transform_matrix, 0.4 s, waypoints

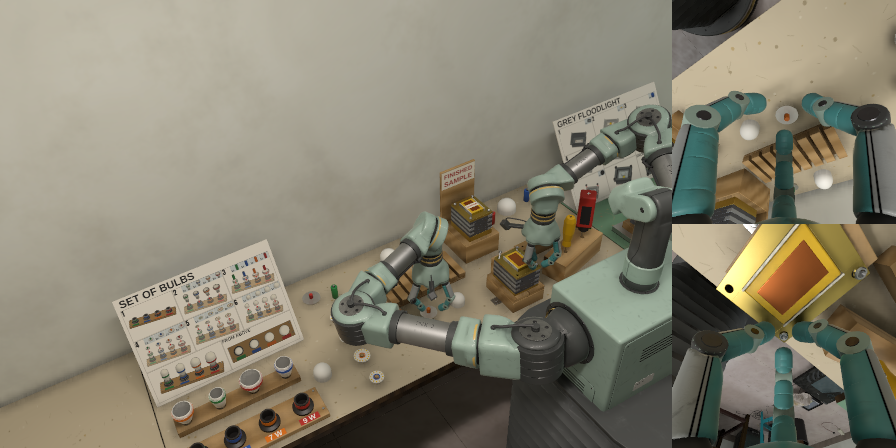R 410 -120 138, 0 0 -100, 26 -97 0, 20, tips 0 -18 146, 15 9 146, -15 9 146. L 429 201 149, 0 0 -100, 0 100 0, 38, tips 0 27 147, 23 -14 147, -24 -13 147. Base. Camera -520 794 1344, 72 -28 -63, -44 -89 -12
right matrix: 0.967 0.255 0.002 0.410 0.255 -0.967 0.002 -0.120 0.002 -0.001 -1.000 0.138; gripper: 0.020; thumb: 0.000 -0.018 0.146; index: 0.015 0.009 0.146; middle: -0.015 0.009 0.146
left matrix: -1.000 0.003 -0.003 0.429 0.003 1.000 -0.002 0.201 0.003 -0.002 -1.000 0.149; gripper: 0.038; thumb: 0.000 0.027 0.147; index: 0.023 -0.014 0.147; middle: -0.024 -0.013 0.147
base: 0.000 0.000 0.000

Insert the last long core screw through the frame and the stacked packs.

right matrix: 0.967 0.255 0.005 0.410 0.255 -0.967 0.002 -0.120 0.006 -0.001 -1.000 0.148; gripper: 0.021; thumb: 0.000 -0.019 0.146; index: 0.016 0.009 0.146
left matrix: -1.000 0.003 -0.003 0.430 0.003 1.000 0.002 0.200 0.003 0.002 -1.000 0.149; thumb: 0.000 0.027 0.146; middle: -0.023 -0.013 0.147
